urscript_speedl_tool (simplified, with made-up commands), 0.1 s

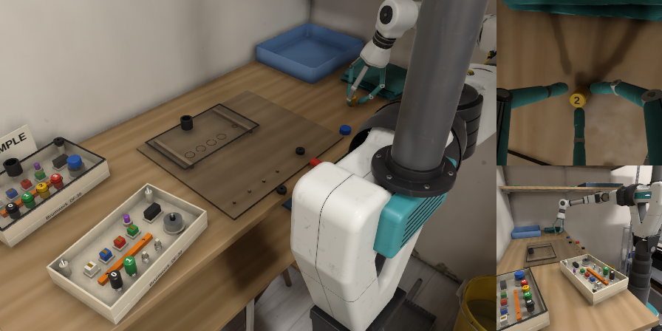R 333 685 1157, -21 97 15, 38 22 -90, 34, tips 0 -24 200, 20 12 200, -20 12 200. Base. Camera 711, 0 64 77, 100 0 0

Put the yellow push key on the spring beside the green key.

speedl(in_tool([0.000, 0.000, 0.000, 0.00, 0.00, 0.00]), a=5)
rq_move(205)
set_thumb([0.000, 0.000, 0.000])
set_index([0.000, 0.000, 0.000])
set_middle([0.000, 0.000, 0.000])
set_base([0.000, 0.000, 0.00])
